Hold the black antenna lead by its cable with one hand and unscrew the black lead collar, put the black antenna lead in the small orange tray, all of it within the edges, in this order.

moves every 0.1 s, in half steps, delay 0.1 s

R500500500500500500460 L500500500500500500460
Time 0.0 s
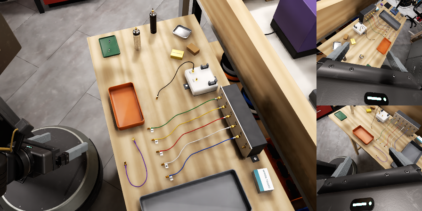C559 R437675327542566562591475466110e382649233 L467663471549560437427488432110e369614528

R508504504502500500460 L502506492500498500460
R521510513504502500460 L509514480500494502460
R545520524508502500460 L518530461502486502460
R564530537510504500460 L527546443504480504460
R584538546514504501460 L534558428504474504460
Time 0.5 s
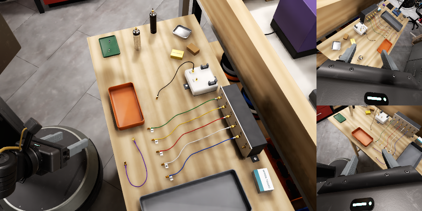C559 R442677330542564564590476464064e384651235 L469666467552561440431488428066e372615528

R593544555516506501473 L538564418504470506472
R599546557518506501500 L540568414504468506500
R599546559518506501500 L540570412504468506500
R601546557518506501500 L540572412504468506500
R601546557516506501500 L538572412506468506500
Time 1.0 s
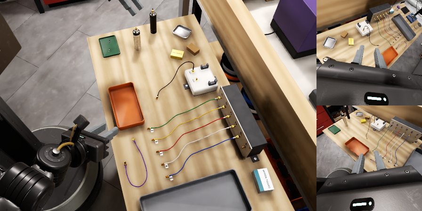C559 R464688343544556570589483458030e395665248 L479682448561565456451487414031e396623528

R601546557516506501500 L538570412506468506500
R601546557516508501500 L538570412506468506500
R601546557518508501500 L538570410504466506500e689594361
R601546557518508499500 L540570410504466504500e678554333
R592544551516506499500 L538562418506470504500e655498329
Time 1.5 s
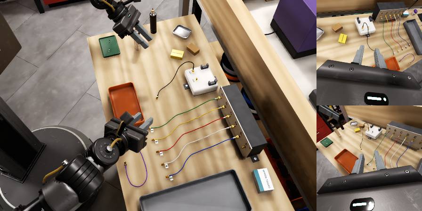C559 R488698357546547575587490452030e406674266 L488699427566570474476487404031e438646510

R576542544514506499500 L531554431506474504500e626458342
R562536537512506501500 L527546449506474504500e599434355
R552544539512506501500 L522548457506472504500e582434348
R548556542514504501500 L524552463506466506500e568436337
R538568540514504501500 L521558473508460508500e550452338
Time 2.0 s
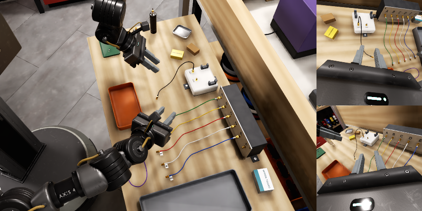C559 R504709367549539578586496448030e413678284 L494711412568573491497490401031e466640475

R529558529510504500500e509518561 L518554491508458508500e533466363
R515538519506504498500 L512550505506458508500e522486389
R505522510 L505546514506458508500e510498412
L505538512506460508500e506496422
L503540512506462508500e504498426
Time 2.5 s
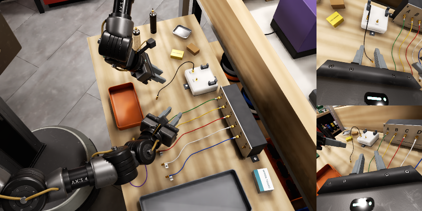C559 R509719373550534579584500447030e415681297 L498723411562577516530495405031e474633445

L504536510504468506500e501498440
L504524506504476506500e500500458
L502516504502484504500e499500474
L500508504e501500484
Le500498494
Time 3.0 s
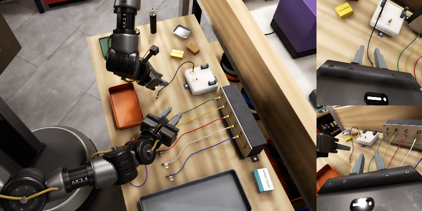C559 R509719373551534579584500446030e416681297 L499730413553579531550500413031e474633432

hold
hold
L508512504500500500496
L516524509
L523538515
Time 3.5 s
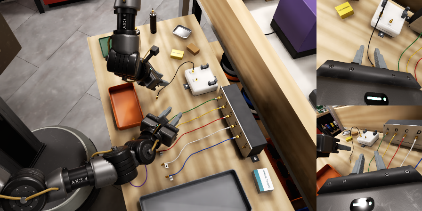C559 R509719373551534579584500446030e416681297 L500731414553579531550500413031e474633432

L527542515
L525542515
L521534513
L512520509
hold
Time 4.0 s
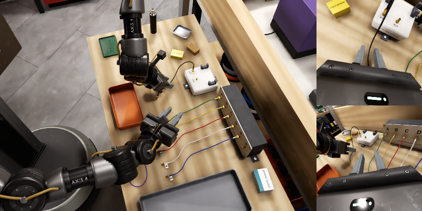C559 R509719373551534579584500446030e416681297 L506740417553579531550500413027e474639435

hold
L500500498500500500492
hold
L500500500
L498500500500500500492
hold
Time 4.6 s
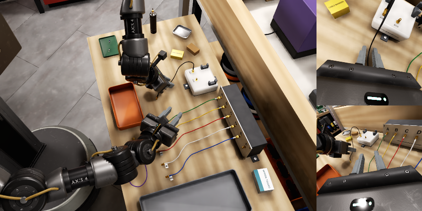C559 R509719373551534579584500446030e416681297 L506741417553579531550500413019e474640436

L500500500500500500496
hold
L500500500500500500497
hold
hold
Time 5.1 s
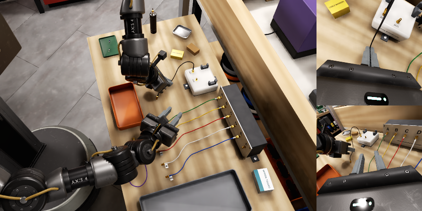C559 R509719373551534579584500446030e416681297 L506741417553579531550500413001e474640436

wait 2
L502486492498496504500
L507468482496494506500
L516444467491488512500
L520432457489486515500
L525432449487482517500
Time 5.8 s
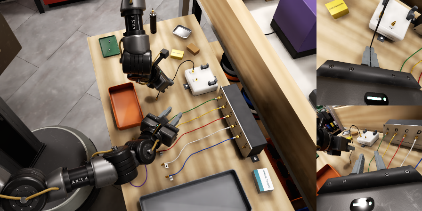C559 R509719373551534579584500446030e416681297 L507736415549581531553500415001e475636436

L527440445487484515500
L529452441487484515500
L531460439487484515500
L531464439487484515500
L529468437489486515500
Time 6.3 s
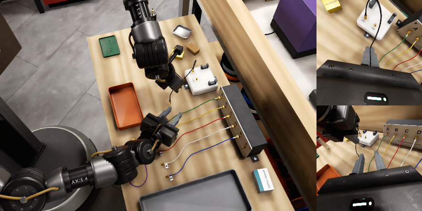C559 R509719373551534579584500446030e416681297 L514723402534590527564499423001e474628431

L525472445491488514500
L520478455492490510500
L513486475
hold
hold
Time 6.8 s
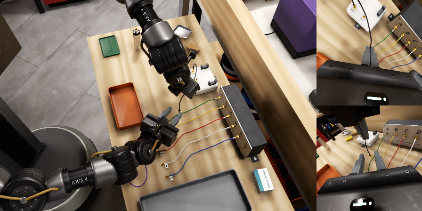C559 R509719373551534579584500446030e416681297 L519717390523594523571500430001e473627420

L500500500500500500500
L500500500
hold
hold
hold
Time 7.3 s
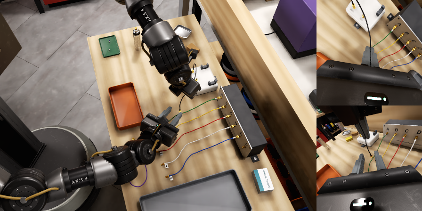C559 R509719373551534579584500446030e416681297 L520717390523595523571500430001e473627420

R505504512500500500496
R513510523
R522516537
R526520543
R524518543
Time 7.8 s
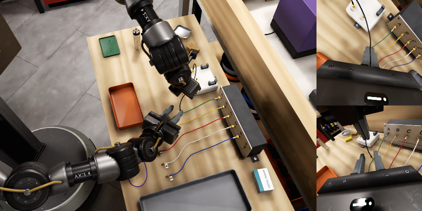C559 R511721376550534579584500447026e417680302 L520717390523595523571500430001e473627420

R520516535
R511508519
R506502508
hold
R500500500500500500492
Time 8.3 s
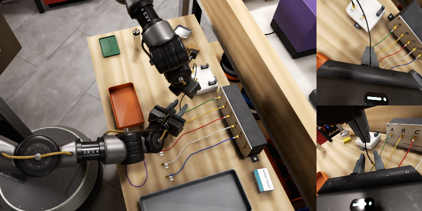C559 R515724383550534579584500446026e421674318 L520717390523595523571500430001e473627420

hold
hold
R500500500500500500492
hold
R500500500500500500496
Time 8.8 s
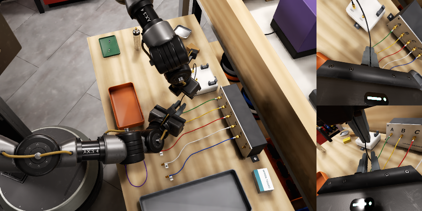C559 R515724383550534579584500446010e421674318 L520717390523595523571500430001e473627420

hold
R500498500500500500497
hold
hold
hold
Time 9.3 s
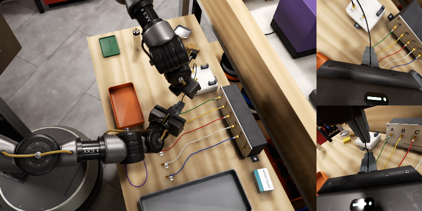C559 R515724383550534579584500446001e421674318 L520717390523595523571500430001e473627420

hold
L500500500500500500525
hold
hold
hold
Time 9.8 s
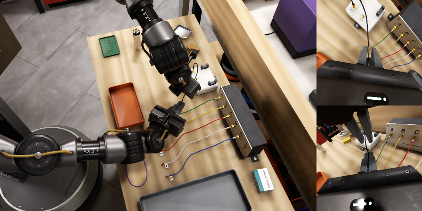C559 R515724383550534579584500446001e421674318 L520717390523595523571500430022e473627420

hold
L496488496500504498500e498482502
L494472494498510496494
R498500500 L496462500496524492500
L501464516495538488500
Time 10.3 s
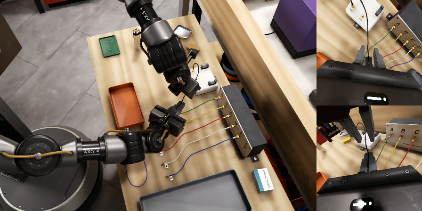C559 R515724383550534579584500446001e421674318 L519715390525594522569499428022e473625420

L506478536495552484500
L511492553493560482500
L515502563493562480500
L515506565493562480500
L515508565493564478500
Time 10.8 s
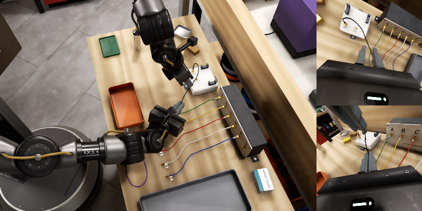C559 R515724383550534579584500446001e421674318 L521711398542591505535489407020e473619445

L513508563491564478500e462536662
L513508565491564478500e450544660
L513506567491564480500e443546643
L511506567491566480500e435550631
L511506565491566478500e432554617
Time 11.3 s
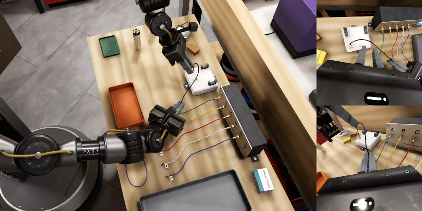C559 R515724384550534579584500446001e421674318 L524712413552582475483482403020e463626479

L509506563491566478500
L509506565491564478500
L507510558491564478500
L505516552491564478500
R500500498 L504524534493566478500
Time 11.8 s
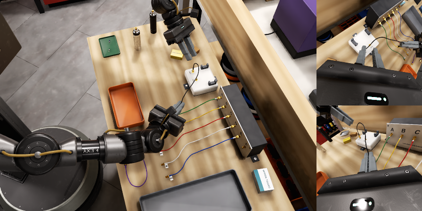C559 R515724384550534579584500446001e421674319 L526714427544571445434484427020e450635499

L505532516493564480500
L504542496493560480500
L505548482493556482500
L503542478495546486500
L501532480497536488500
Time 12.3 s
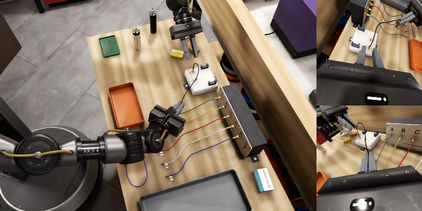C559 R515724383550534579584500446001e421674319 L527722431522561424405495469020e455643493

L499518488498520492500
L498508494498508496500
hold
hold
hold
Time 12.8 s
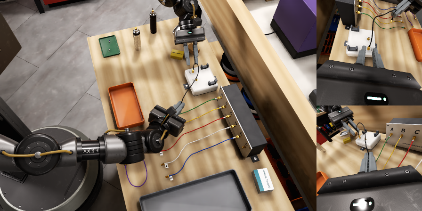C559 R515724383550534579584500446001e421674319 L527726428512559420401500485020e459649487

hold
hold
hold
L500498500
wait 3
L500504492500500500495
L503508484
L503512478
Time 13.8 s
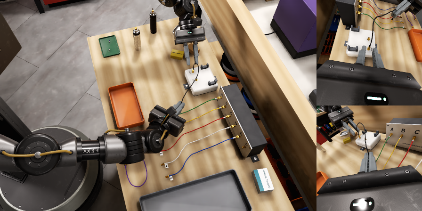C559 R515724383550534579584500446001e421674319 L527726428512559420401500485020e459649487

L503512478
L503514480
L503512482500500500485
L501508488
hold
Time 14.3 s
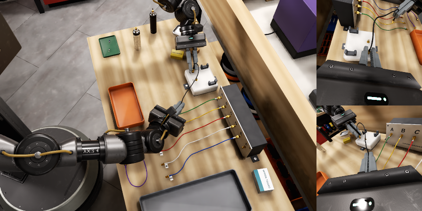C559 R515724383550534579584500446001e421674319 L528729424512559420401500485009e460651483

hold
R502502498 L502504494500494500500
L504506492500464500500
L508506494502428500500
L510504496500404500500e454486570
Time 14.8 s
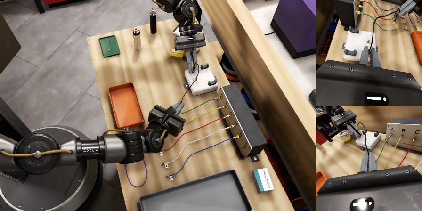C559 R515724383550534579584500446001e421674319 L528729424518558421402500478009e459651486

L510504496500396502500
L508502500498394502500
L508502502498392502500
L506504504498396502500
R500500500 L504504502496410502500
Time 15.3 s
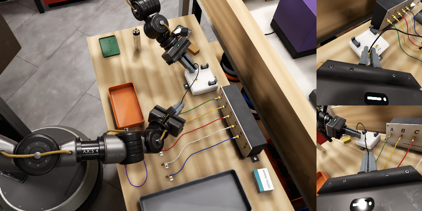C559 R515724383551534579584500446001e421674318 L529730424571559461450501413009e453651495

L504504500498424502500
R500500500 L502504502498432500500
L502504502498436500500
L502502502498438498500
R500500498 L504502500498440498500
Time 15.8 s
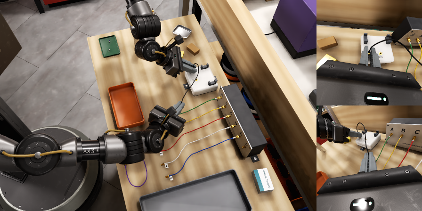C559 R515724383550534579585500447001e421674319 L530729425580559511513501401008e461659479

L502500496498444498500
L502500492496456498500e475614403
R500500500 L502502496498468498500e459600440
L500502500498476498500
L500502502498486500500
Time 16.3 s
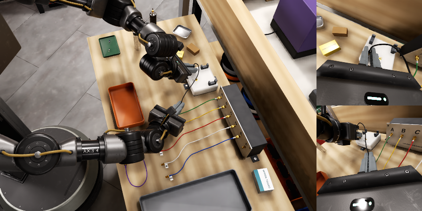C559 R515723384550534579585500447001e421674319 L529729426569558542551501414008e458685456

L502502498
R500500500 L500502498
hold
hold
hold
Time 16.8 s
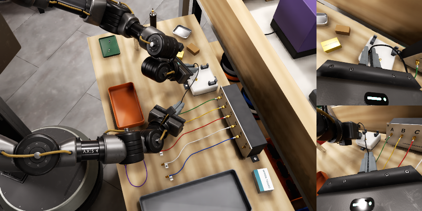C559 R515724383550534579584500446001e421674318 L529729426567558546557500418008e456689453

L502502498500500500510
L502504498500500502507
hold
hold
L500498500498502500500
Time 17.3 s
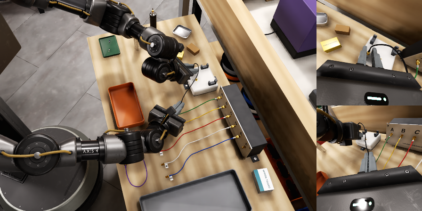C559 R515724383550534579584500446001e421674318 L529730426566559546557500418015e456689452

L500496498498518498500e508472548
L502496496500538498500e517430597
R500500500 L502498498500554500500e520392629
L500502496500562502500e513376633
L498504496500566502500
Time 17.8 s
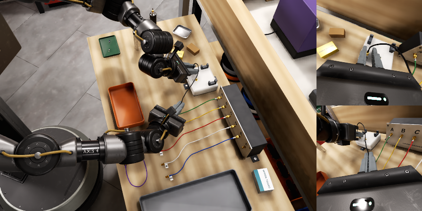C559 R515724383550534579584500447001e421674319 L530729425575558533540500409015e458679466

L496504496500568502500e487396603
Re498502492 L498502496498580502500
L496500496498596502500
L498496494498608500500
L496494494498612498500
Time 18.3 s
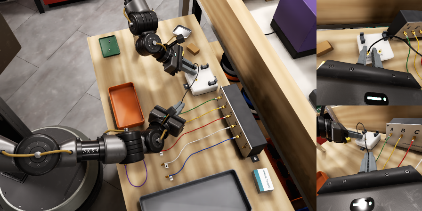C559 R515724383550534579584500447001e421674318 L530731424579560486483501402015e455657490

L496494492498612498500
L494496496498610500500
L494496496498604500500
L492498498498592500500
L494496498498572500500
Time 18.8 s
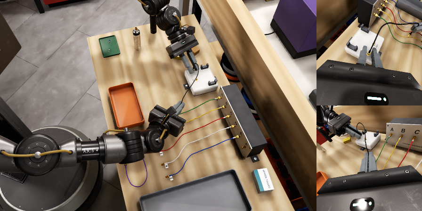C559 R515724383550534579584500446001e421674318 L529730423541559430413500450015e453652494

L496496498500550500485
L498498500500526500500
L498498498500510500500
hold
hold
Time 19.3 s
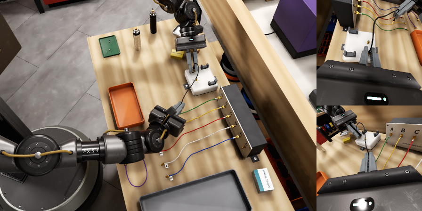C559 R515724383550534579584500446001e421674318 L528730423512558420401500485009e460653484

hold
L502500500500496500500
L504502500500466500500
L506502500500430500500
L508502502502404500500e446494579
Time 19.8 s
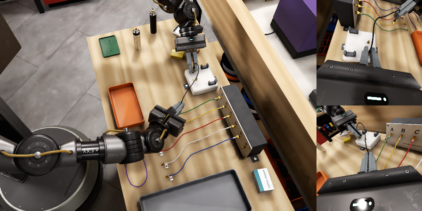C559 R515724383550534579584500446001e421674318 L528730423517559421402500479008e458653486

R502502500 L508500504500396502500
L506500506500394504500
L506500506498392502500
L504502506498392502500
R500498500 L502502504496404500500
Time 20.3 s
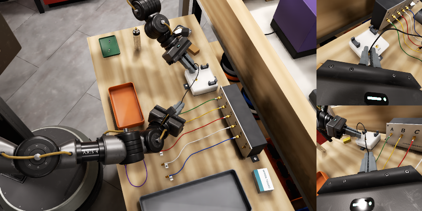C559 R515724383551534579584500446001e421674317 L530730424570559460449501414008e450654496

L502502502496418500500
L500502502498430500500
L500500500498438500500
L500500500498448498500
L500500498498464498510
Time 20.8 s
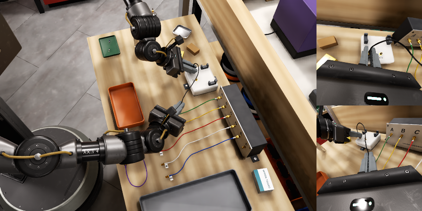C559 R515724383550534579585500447001e421674317 L530730425580559512514501401008e458664480

L498500498498482498507
R500500500
hold
R500500502 L500498500500500500500
hold
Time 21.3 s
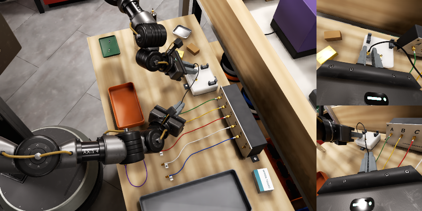C559 R515724383550534579584500446001e421674317 L530730425577559524530500405015e459673473

L500500498500510500500
L502500496500530500500e499442552
L502500498500552500500
R498498500 L498502498498570502500
L496500496498584502500
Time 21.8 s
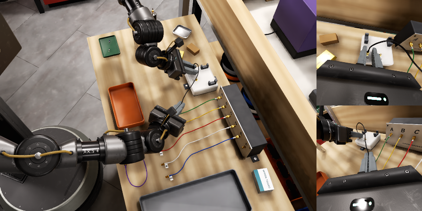C559 R515724383550534579584500446001e421674318 L530730425580559512515501401015e459664480

L496496494498596500500
L496494492498606498500
L496496494498610498500
L494498496498612498500
L492498496498608500500
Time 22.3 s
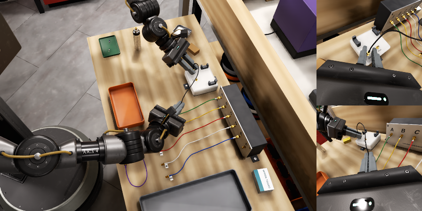C559 R515724383550534579584500446001e421674317 L530730423566559455443500418015e451653496

L492500496498600500500
L494498496498586502500
L494498498500562502500
L496496500500538500485
L496498500500518500500
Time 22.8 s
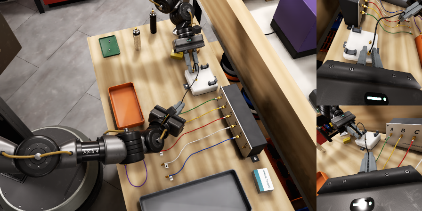C559 R515724383550534579584500446001e421674317 L529730423518559421403500477015e458653486

hold
hold
hold
hold
L502500500500476500500
L504500500500452500500
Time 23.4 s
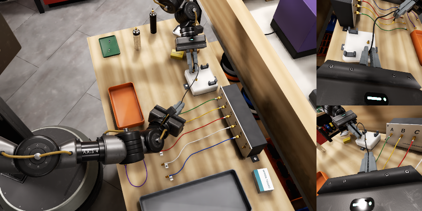C559 R515724383550534579584500446001e421674317 L528730423512559420401500485008e460653483

L506500502500428500500
L506500504500418500500
R502502498 L506500504500412502500e468498542
Re500500506 L506500504500408502500
R502502500 L504500504500410502500
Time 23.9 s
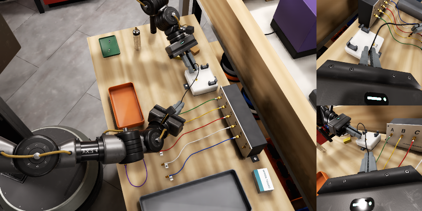C559 R514723383551534579584500446001e421674317 L529730423553558438423501436008e450653496

L504500504498408502500
L502500504498410502500
L502502504498412500500
R500500498 L500502502498418500500
L500500500498428498500
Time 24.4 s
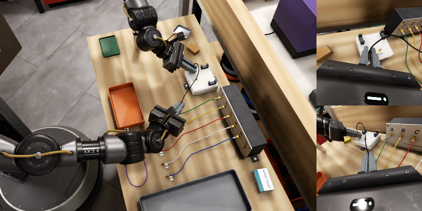C559 R515724383550534579584500446001e421674318 L530730425580559490487501401008e455657489

L500500500498444498500
L500500500498460498510
R498498500 L500500498498478498507
L500500498498490500500
hold
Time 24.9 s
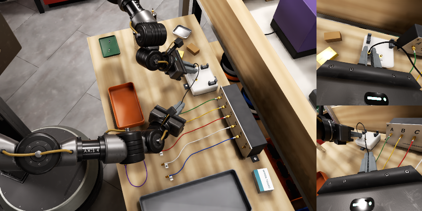C559 R515724383550534579585500447001e421674319 L530730425577559524529501404018e459672473

L498500500498502500500
L498500498500518500500e498468536
L500500496500540500500e493434568
L500500498500560500500
L498500498498578500500
